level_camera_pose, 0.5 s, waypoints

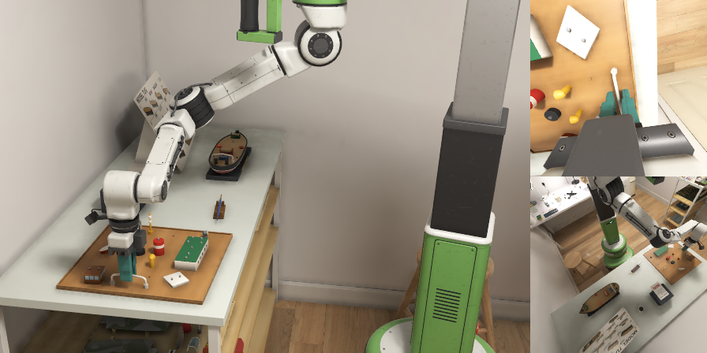R -313 808 1312, 0 100 0, -16 0 -99, 15. Base. Camera 1692, 1 39 92, 100 -2 0
R422702578500600500484500401015 B500500500

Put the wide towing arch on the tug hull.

R422703578500600500484500401007
